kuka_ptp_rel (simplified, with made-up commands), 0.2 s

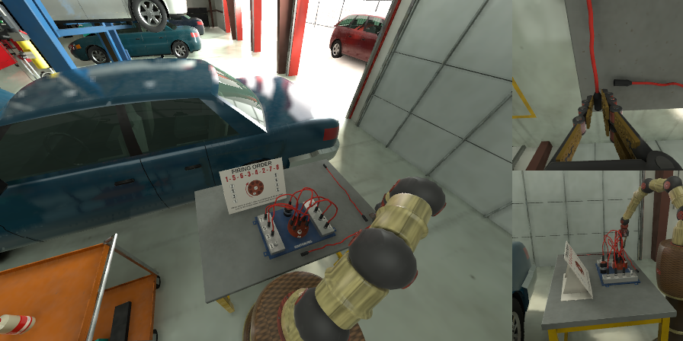R joints 67 36 42 62 -15 24 35, 286 -688 70, 1 -29 -96, 100 0 1, 17. Torso joints 384. Base. Camera 52 156 1010, 66 -22 -71, -32 -95 0

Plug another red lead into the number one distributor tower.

PTP_REL {A1 0.07, A2 -0.10, A3 -1.27, A4 0.23, A5 2.40, A6 2.69, A7 -2.43}
GRIP(0.0)
